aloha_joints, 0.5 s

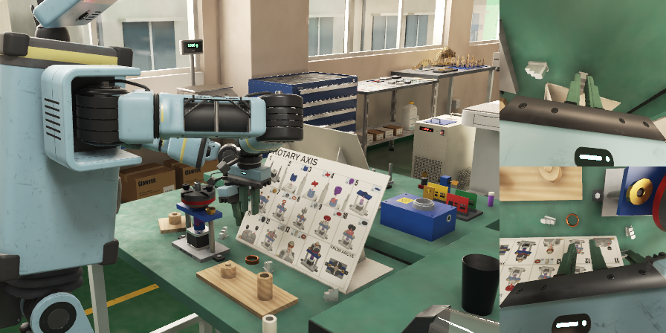R joints 96 30 -105 97 84 -73 56, 453 -133 141, 0 1 -100, -20 98 1, 25. L joints 72 5 -79 46 72 -67 -44, 554 29 27, 3 -21 -98, 99 12 0, 10. Torso joints 508. Base. Camera -389 -1135 643, 62 73 -28, 76 -65 -2
[1.250, 0.079, -1.384, 0.798, 1.263, -1.171, -0.768, 0.09, 1.672, 0.526, -1.838, 1.686, 1.471, -1.272, 0.983, 0.23, 0.508, 0.000, 0.000, 0.000]

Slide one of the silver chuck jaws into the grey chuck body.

[1.327, 0.243, -1.415, 1.161, 1.294, -1.280, -0.613, 0.00, 1.672, 0.527, -1.838, 1.687, 1.471, -1.272, 0.983, 0.23, 0.508, 0.000, 0.000, 0.000]
